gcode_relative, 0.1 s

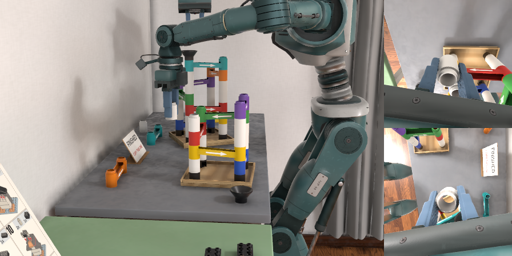R 424 20 419, -4 34 -94, 99 12 0, 31. L 450 379 212, 0 0 -100, -26 -96 0, 31. Base. Camera 217 1796 486, 12 -97 -22, -99 -12 -1

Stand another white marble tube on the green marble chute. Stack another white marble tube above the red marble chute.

T1 G91 G1 X-4.4 Y23.4 Z3.4 A0.2 B-0.2 C3.1 S0.0
T2 G91 G1 X0.0 Y0.0 Z0.0 A0.0 B0.0 C0.0 S1.3
